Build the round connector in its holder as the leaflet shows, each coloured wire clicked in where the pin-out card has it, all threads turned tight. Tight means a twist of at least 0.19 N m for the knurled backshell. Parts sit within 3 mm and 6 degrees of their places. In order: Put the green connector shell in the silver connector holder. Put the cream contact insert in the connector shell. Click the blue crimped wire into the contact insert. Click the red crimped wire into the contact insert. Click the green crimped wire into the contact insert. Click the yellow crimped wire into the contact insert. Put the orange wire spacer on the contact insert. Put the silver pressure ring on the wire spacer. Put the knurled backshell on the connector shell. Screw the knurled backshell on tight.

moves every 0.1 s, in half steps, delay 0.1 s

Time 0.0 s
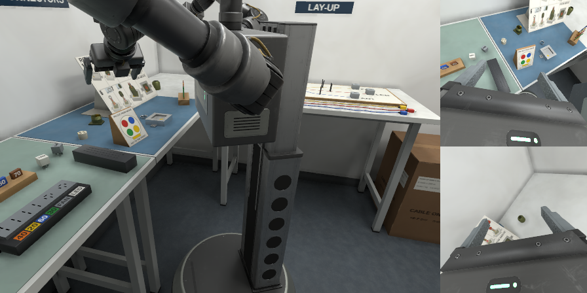C527 R447511645439547564579529554110e538509587 L425542433453563561580501560110e455482330

hold
B495500500
B484500500
B469500500
B455500499
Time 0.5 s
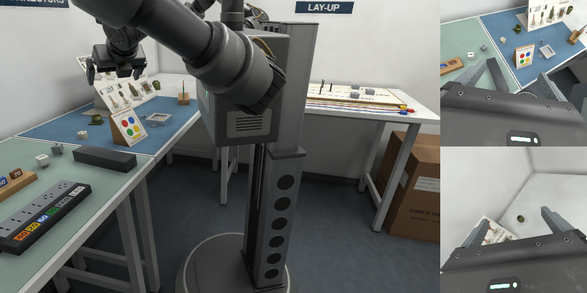C527 R451511646439548564579529554110e544509588 L430543434454564562580501560110e461483331

B445500499
B441500499
B443500499
B449500499
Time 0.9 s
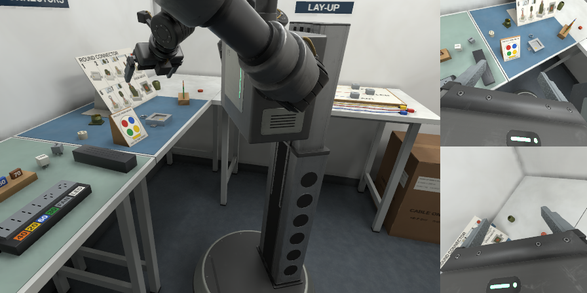C527 R477511652439547564579530554110e568509593 L455542439453563562580501560110e484482337

B461500499
B475500500
B490500499
B499500494
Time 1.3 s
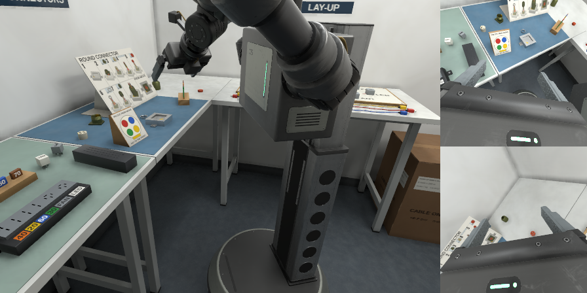C527 R490511655439547564579530553110e580510596 L467542442453563562580502560110e495482339

B502500486
B501500476
R509500502 B500500467
B500500458
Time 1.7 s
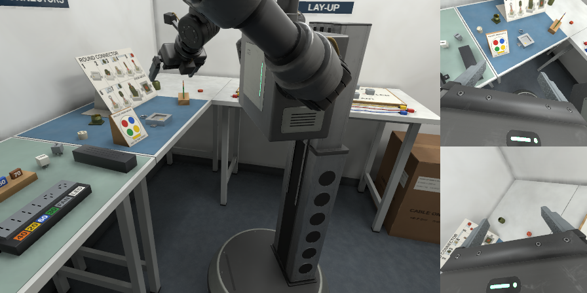C527 R500511658444547568583529548110e587509594 L464542448457563565584501554110e487482343

R506500502 B500500450
L497500500 B500500443
B500500437
L502500501 B500500431
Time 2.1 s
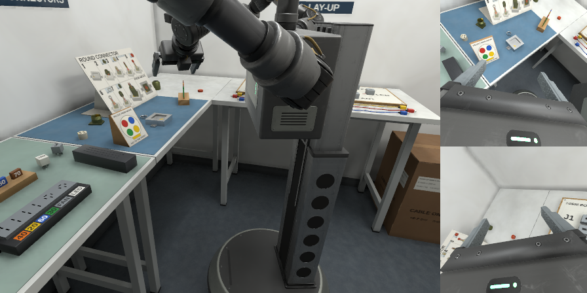C527 R533511665455547576589529534110e609510587 L463542463468563571592501540110e469482357

R504500500 B500500425
R504500500 L502500501 B500500420
B500500418
B500500417
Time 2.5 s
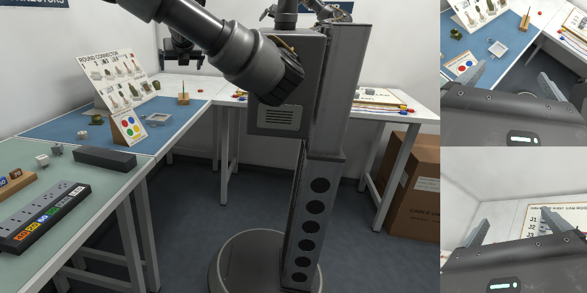C527 R581511666474547584595529513110e637510572 L467542485485563576598501518110e448482380

B500500416
B500500415
B500500416
B500500419
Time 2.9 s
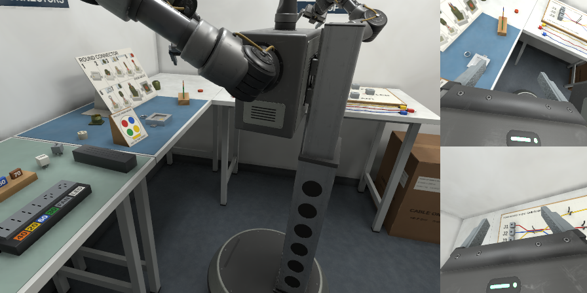C527 R637511652497547588595529487110e662510550 L478542509506563577600501491110e432482409

B500500421
B500500425
B500500431
B500500437
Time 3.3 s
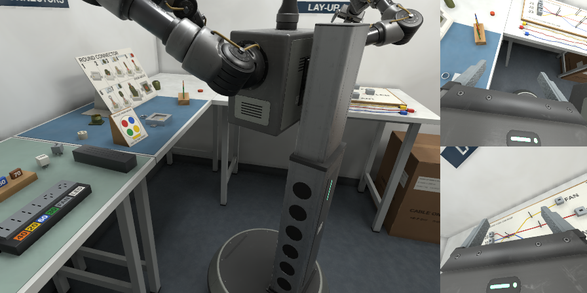C527 R672511633514547587590529469110e680510525 L489542524521563574596501472110e424482438

B500500444
R498498500 B500500452
B500500460
R496498501 B500500468
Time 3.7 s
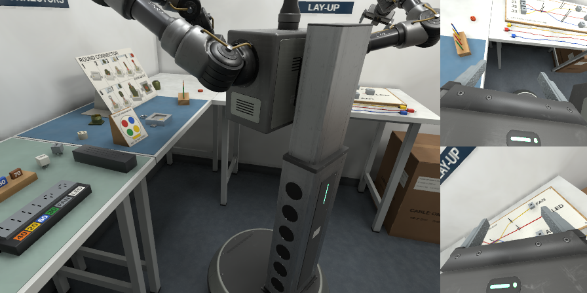C527 R698511613528547584584529455110e688510506 L500542534533563570590501457110e423482458

L497500499 B500500477
R496500501 B500500487
R496500501
hold
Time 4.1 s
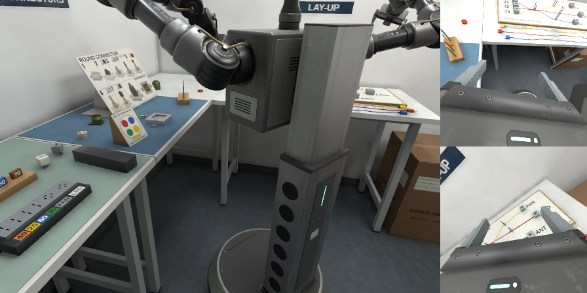C527 R703511609531547583583529452110e690509501 L502542536535563569589501454110e423482464

hold
hold
hold
E503500
E518501
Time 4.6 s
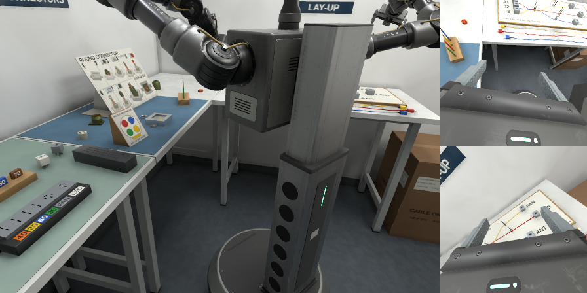C527 R703511609531547583583529452110e690509501 L502542536535563569589501454110e423482464

E545502
E577503
E608504
E634505
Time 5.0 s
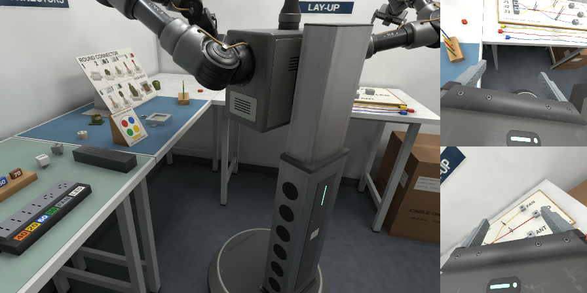C527 R703511609531547583583529452110e690509501 L502542536535563569589501454110e423482464

E651505
E659506
E656506
E644505
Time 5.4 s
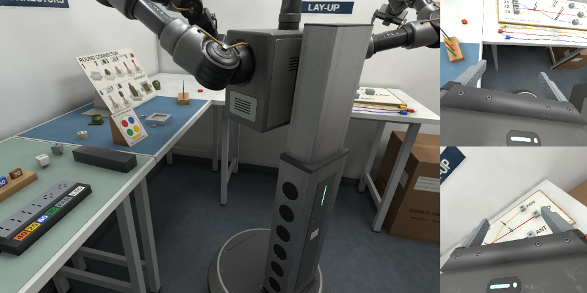C527 R703511609531547583583529452110e690509501 L502542536535563569589501454110e423482464

E624504
E596503
E562502
hold
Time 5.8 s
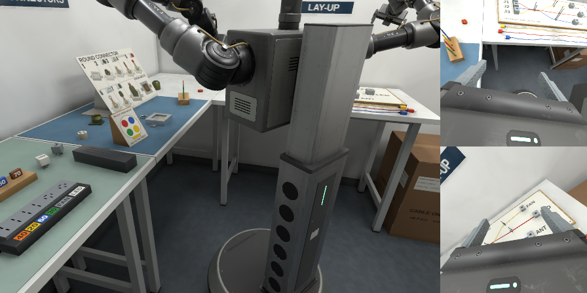C527 R703511609531547583583529452110e690509501 L502542536535563569589501454110e423482464

hold
hold
hold
hold
hold
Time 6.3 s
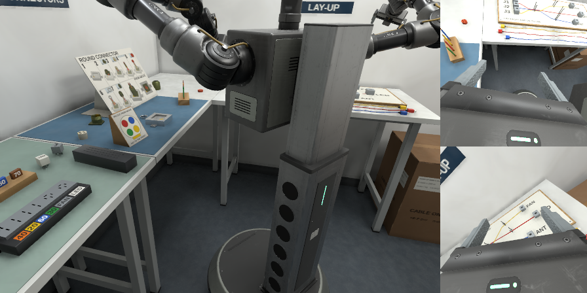C527 R703511609531547583583529452110e690509501 L502542536535563569589501454110e423482464

L480506498497494499500
L457514497492486498494
L425526494486476496500
L399534493484468496489
L377542490481460495500
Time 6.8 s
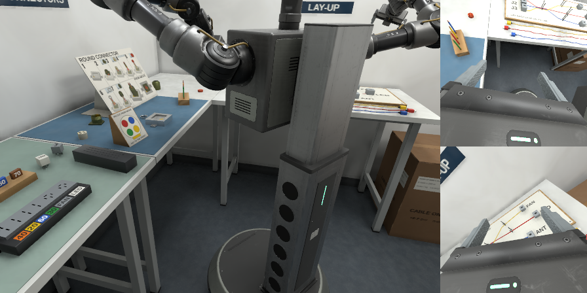C527 R703511609531547583583529452110e690509501 L489547535526568568595496468099e418486458

L364546488476456495495e472524443
L359550487475452493500e476524447
L360548488475452493495e480524456
L361548487475454493500e483526466
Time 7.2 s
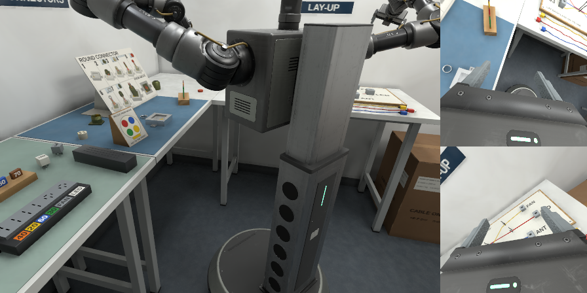C527 R702511609531547583583529452110e690509501 L464555533511577563599489497089e412492447

L360548488476454495495
L360548486477452497500
L360546486477452497495
L360546486481450499500
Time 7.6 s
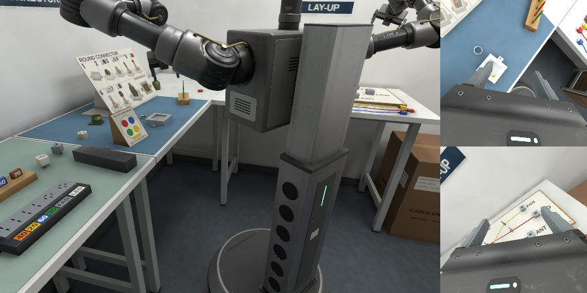C527 R702511609531547583583529452110e690509501 L436565530495586550594487531079e409498443

L361546487487450501495e494518506
L360546488491450505500e495518512
L360544488492448507495e496518516
L360544488493448508500
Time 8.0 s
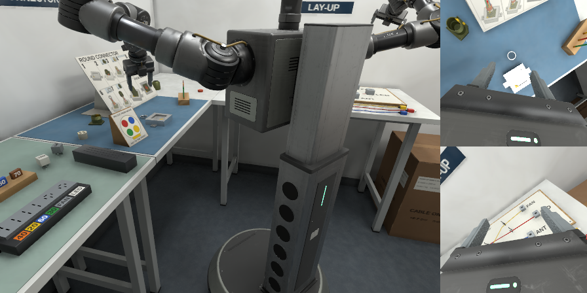C527 R703511609531547583583529452110e690509501 L407575528480591537578492562069e408502444

L360542488494448510495
L360542488495448512500
L361542487498448513496
L375544491501454513500
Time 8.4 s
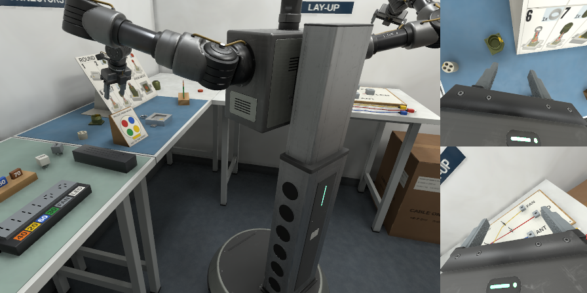C527 R703511609531547583583529452110e690509501 L379584525464590523551498586060e407508451

L394546492504462514500
L432546498502476511500e502530531
L470542501501488506500e501522518
L496524505
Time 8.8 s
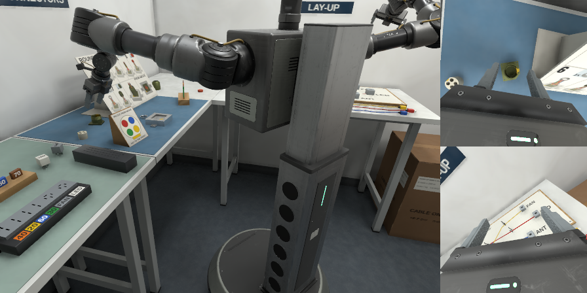C527 R702511609531547583583529452110e690509501 L360594523453587514529500596060e407514458

L501510502
hold
hold
hold
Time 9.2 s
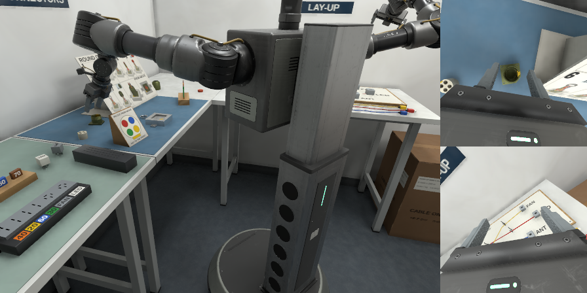C527 R703511609531547583583529452110e690509501 L360596523452587514529500596060e407515458

hold
hold
L501498502
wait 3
L500514500
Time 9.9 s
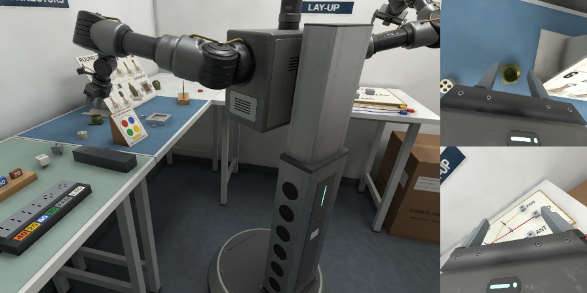C527 R703511609531547583583529452110e690509501 L361595524452587514529500596060e407515458

L500528500
L500542500
L498544501
L500542500
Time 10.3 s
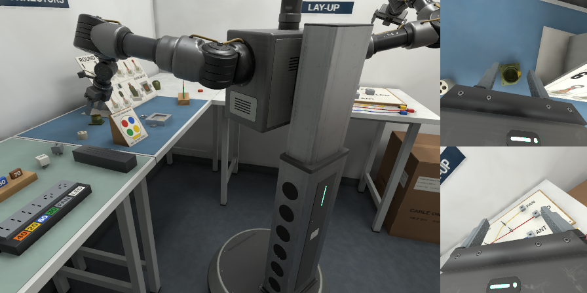C527 R703511609531547583583529452110e690509501 L361601524452587514529500596060e407519459

L500536500
L500522500
hold
hold
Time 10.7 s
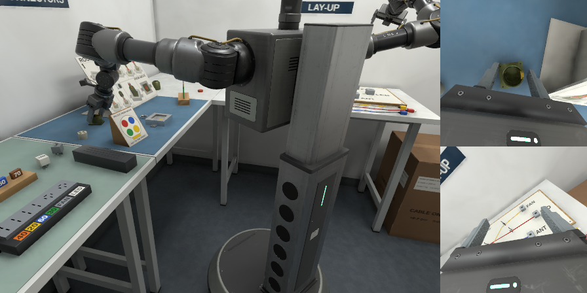C527 R702511609531547583583529452110e690509501 L360608524452587514529501596060e407522460

L500498500502500499460
L500498500502500499460
L500500500500500500460
L500500500500500500460
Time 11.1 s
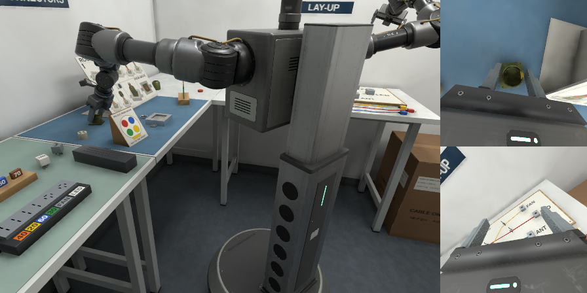C527 R703511609531547583583529452110e690509501 L360607524453587514529500596041e407522459

L500500500500500500490
L500500500500500500490
L500500500500500500490
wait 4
L500482500
L502460499500504500500
L513432502495516496500
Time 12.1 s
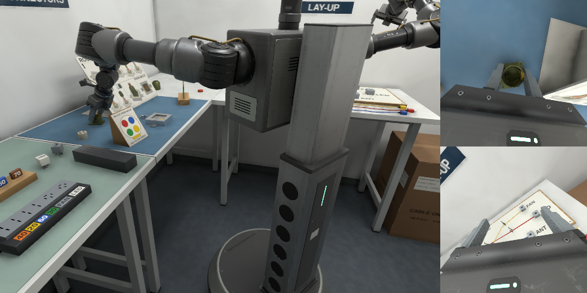C527 R702511609531547583583529452110e690509501 L360605524453587515529500596041e407520458

L526420501491532492500
L540420505489546488500e505442476
L550434506489554488500e507444475
L562454508489560488500e504460475
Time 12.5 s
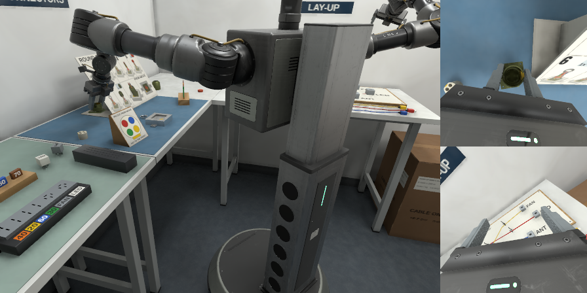C527 R703511609531547583583529452110e690509501 L366590524462590519551503586041e407509454

L574474508491560489500e501476474
L584490509494560490500
L590498508497560490500
L593504509499562491500
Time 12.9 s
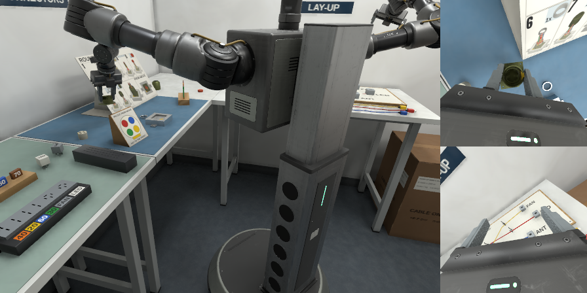C527 R702511609531547583583529452110e690509501 L382585526478594527582503557041e407506448

L593508509501560495500
L591510510506560494500
L591514510509560495500
L590516508511560496500
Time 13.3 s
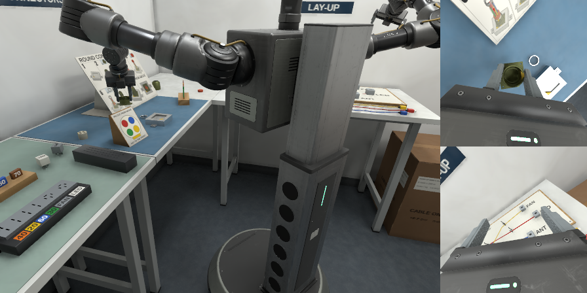C527 R703511609531547583583529452110e690509501 L400587528495594535598499517041e406507444

L590516508514560496500e494514482
L590516508515560498500
L592518507515560498500
L589522506515558498500
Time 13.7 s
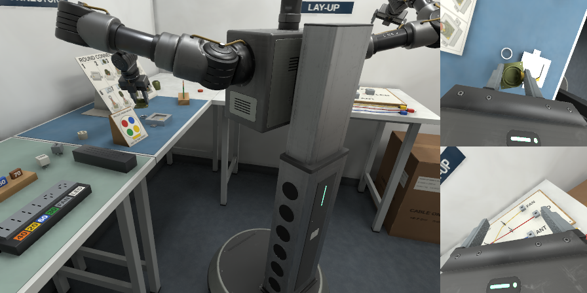C527 R702511609531547583583529452110e690509501 L419590529513590541597498475041e405511441

L580528507512554497500
L553534504508536498500
L523534500503516498500
L506526499
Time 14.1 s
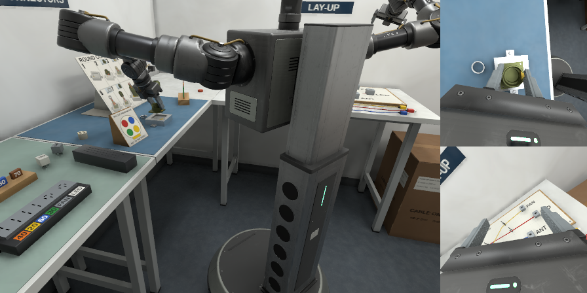C527 R703511609531547583583529452110e690509501 L433596530527587542584500446041e404516443

L500514500
hold
hold
hold
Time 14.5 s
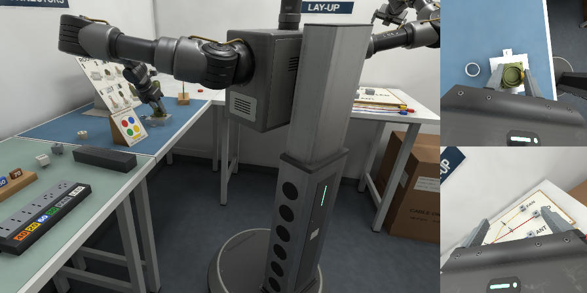C527 R702511609531547583583529452110e690509501 L433599530527587542584500445041e404517443

L500500500
L498502501
L498504501498498501500
L500506500
L500508500
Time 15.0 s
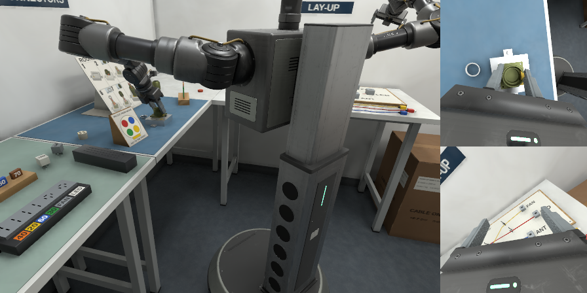C527 R702511609531547583583529452110e690509501 L433600531527587541584500446041e404517444

L500510500
L500510500
L500510500
L500510500
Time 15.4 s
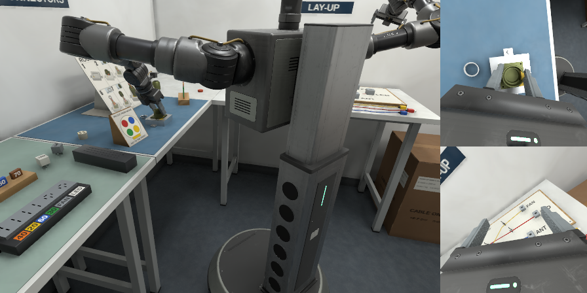C527 R702511609531547583583529452110e690509501 L433602531527587541584500446041e404519445

L500510500
L500508500
hold
hold
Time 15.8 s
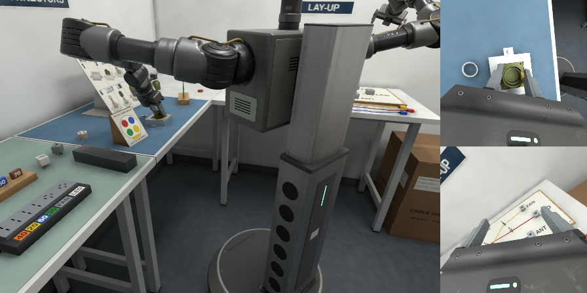C527 R703511609531547583583529452110e690509501 L433603531527587541584500446041e404519445

hold
L499502498500500500515
L499498498
L496484493e500482488
L490466490
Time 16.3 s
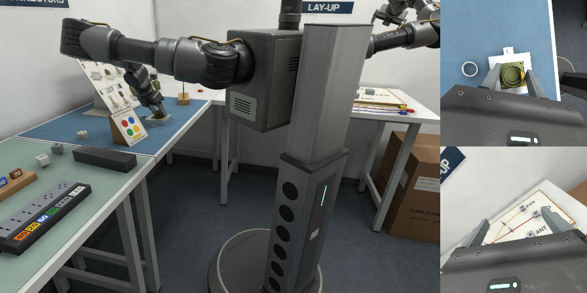C527 R702511609531547583583529452110e690509501 L433602530527587541584500446056e404518444

L469452495500498500500
L444446502498494501500
L410450501496492500500
L388462490496490500500
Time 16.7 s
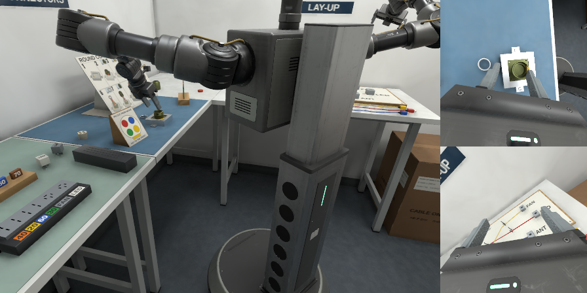C527 R703511609531547583583529452110e690509501 L422592530525588541586500449056e405513441

L379480466497488502500
L383492441495486503497
L392500421495486503500e500496447
L399502413495488503500e499504443
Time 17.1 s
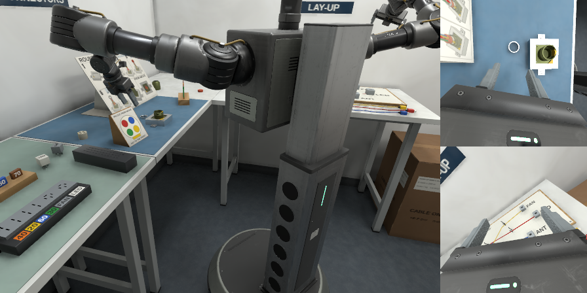C527 R702511609531547583583529452110e690509501 L398589519520589541590499457053e404512433

L405504407497488502500e500510440
L411508401497488502500e500520440
L416510398495488503500e501520446
L419510399495488503500
